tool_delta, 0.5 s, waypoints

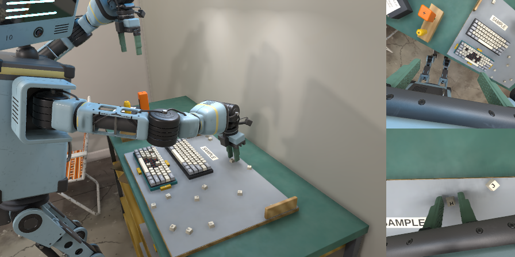R 133 619 1021, 13 99 9, 58 0 -81, 28. L -263 200 1197, 0 100 0, 66 0 -75, 110. Base. Camera 1516, -2 43 90, 100 5 0

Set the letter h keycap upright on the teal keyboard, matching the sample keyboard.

R499500502500500500482 L500500500 B500500500
